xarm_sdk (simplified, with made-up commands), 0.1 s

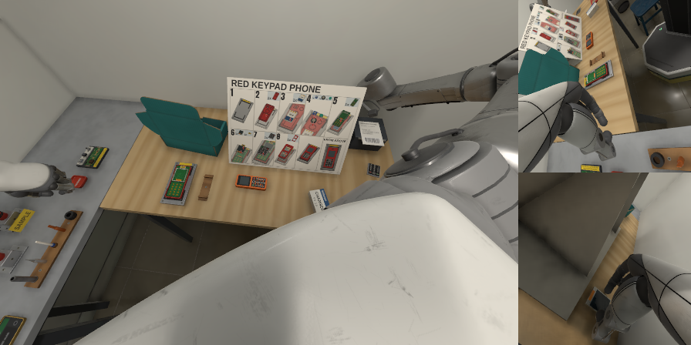R 486 -564 828, 9 -9 -99, 57 82 -2, 18, tips 16 27 122, 17 75 123, 7 47 80, -11 43 71. L 562 337 958, 29 19 -94, 16 96 24, 2, tips 17 -37 122, 19 -64 124, 7 -47 81, -11 -43 71. Base. Head -29 60. Camera 112 -33 1442, 43 -24 -87, -48 -87 0
right.set_servo_cartesian([485.9, -564.2, 828.4, -178.6, 7.0, 145.6])
right.set_gripper_position(144)
right.move_thumb(15.8, 27.1, 122.0)
right.move_index(17.4, 74.8, 123.4)
right.move_middle(6.8, 46.8, 80.5)
right.move_ring(-10.6, 43.3, 71.3)
left.set_servo_cartesian([562.3, 337.3, 958.2, 165.8, 14.2, 167.2])
left.set_gripper_position(18)
left.move_thumb(17.5, -37.2, 122.3)
left.move_index(18.8, -64.2, 124.1)
left.move_middle(7.2, -47.2, 80.5)
left.move_ring(-10.6, -43.3, 71.1)
base.move(0.0, 0.0, 0.0)
head.move(-29.0, 60.1)

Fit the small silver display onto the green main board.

right.set_servo_cartesian([489.4, -558.9, 832.0, -179.8, 4.3, 142.5])
right.set_gripper_position(208)
right.move_thumb(15.4, 21.6, 121.9)
right.move_index(16.9, 79.7, 123.5)
right.move_middle(6.8, 46.8, 80.6)
right.move_ring(-10.6, 43.3, 71.9)
left.set_servo_cartesian([562.5, 337.2, 958.0, 165.9, 14.2, 167.2])
left.set_gripper_position(20)
left.move_thumb(17.9, -38.0, 122.3)
left.move_index(18.8, -64.0, 124.0)
left.move_middle(7.1, -47.3, 80.7)
left.move_ring(-10.6, -43.3, 70.7)
base.move(0.1, 0.2, 0.0)
